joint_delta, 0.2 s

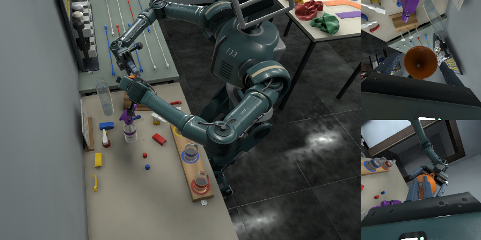R joints 84 45 -101 84 10 66 -8, 468 -60 329, -23 97 9, 21 -4 98, 11. L joints 97 39 -93 93 -47 48 -86, 498 4 329, 2 -81 -58, 80 -34 50, 104. Torso joints 402. Base. Camera 564 803 1087, -21 -60 -78, -96 28 4

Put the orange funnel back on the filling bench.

R496491501483497508494497 L511561513527517539485500 T504
